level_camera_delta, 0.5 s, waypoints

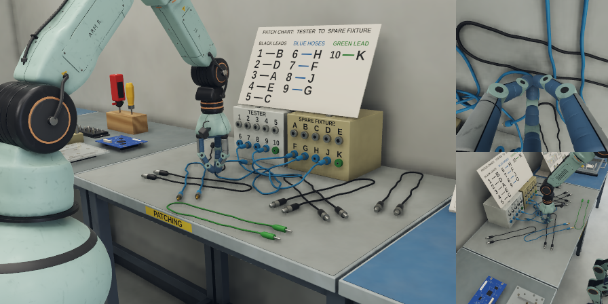R -48 374 1246, 1 100 2, -72 -1 69, 0, tips 0 -7 148, 7 5 149, -7 4 149. Base. Camera 415, -1 26 97, 100 4 0

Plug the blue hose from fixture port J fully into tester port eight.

R496520492499500501560t500538471i456474453m541476454 B499500500
